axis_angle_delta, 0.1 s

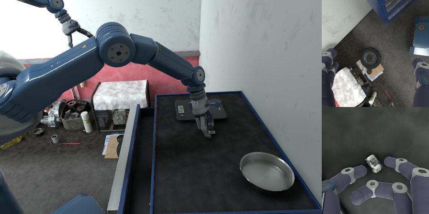R 612 -534 973, 1 -36 -93, -96 -25 9, 7, tips 0 -23 139, 12 23 146, -12 -22 97. L 538 234 1201, 29 -29 -91, -96 -7 -28, 126, tips 0 75 145, 12 -74 147, -12 -74 147. Camera 22 -895 1519, 58 62 -53, 71 -71 -5

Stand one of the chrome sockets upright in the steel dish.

right position: 0.0 -0.1 -0.2; rotation: -0.51 0.82 -0.26 0.1; gripper: 0.5; thumb: 0.0 0.2 -0.3; index: 0.0 0.0 0.0; middle: 0.0 0.0 0.0
left position: 0.1 -0.1 0.0; rotation: 0.27 0.15 0.95 0.1
